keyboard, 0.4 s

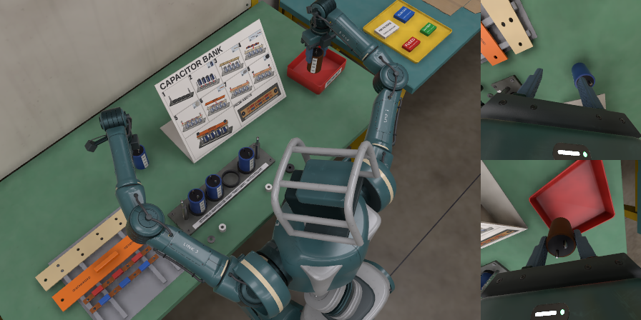R 239 1256 1185, 0 100 -1, 85 0 52, 49. L -354 1272 777, 0 100 -1, -17 1 99, 68. Base. Camera 1394, -1 85 52, 100 1 0

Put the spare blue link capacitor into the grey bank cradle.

R> x10 B 39 -37 -1.1
